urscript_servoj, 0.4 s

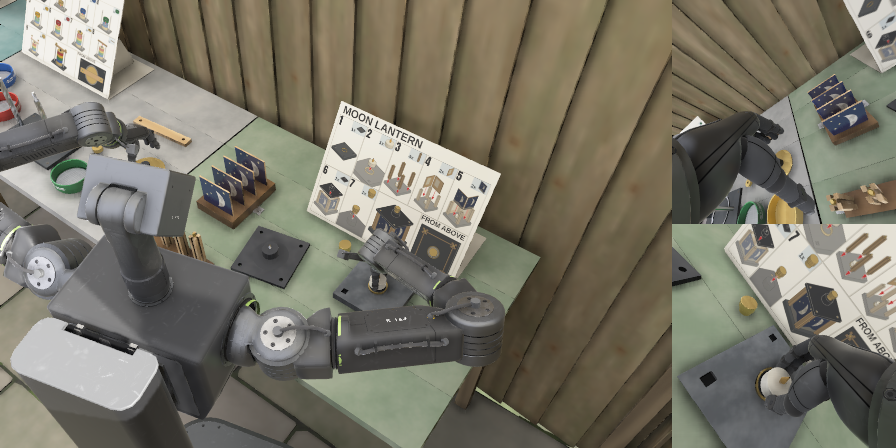R joints 101 70 -122 125 53 -57 67, 445 -267 850, -17 -1 -99, 99 1 -17, 32, tips 13 15 105, 20 60 105, 5 60 105, -8 34 48, -18 34 44. L joints 138 82 -124 131 75 -71 52, 442 301 1035, 0 0 -100, -100 0 0, 81, tips 13 10 103, 18 -89 104, 3 -90 105, -11 -90 102, -24 -88 86. Torso joints 676. Base. Camera -366 -459 2020, 61 22 -76, 35 -94 1
servoj([1.7569, 1.2136, -2.1248, 2.1770, 0.9336, -0.9931, 1.1768]) # right
rq_move(154) # right
set_thumb([0.013, 0.015, 0.105]) # right
set_index([0.020, 0.060, 0.105]) # right
set_middle([0.005, 0.060, 0.105]) # right
set_ring([-0.008, 0.034, 0.048]) # right
set_little([-0.018, 0.034, 0.044]) # right
servoj([2.4031, 1.4225, -2.1645, 2.2892, 1.3083, -1.2441, 0.9013]) # left
rq_move(0) # left
set_thumb([0.013, 0.010, 0.103]) # left
set_index([0.018, -0.089, 0.104]) # left
set_middle([0.003, -0.090, 0.105]) # left
set_ring([-0.011, -0.090, 0.102]) # left
set_little([-0.024, -0.088, 0.086]) # left
set_torso([0.676])
set_base([0.000, 0.000, 0.0000])

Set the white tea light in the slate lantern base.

servoj([1.7460, 1.2101, -2.1254, 2.1554, 0.9508, -0.9700, 1.1623]) # right
rq_move(201) # right
set_thumb([0.014, 0.028, 0.102]) # right
set_index([0.019, 0.053, 0.103]) # right
set_middle([0.005, 0.054, 0.103]) # right
set_base([0.000, 0.000, -0.0002])
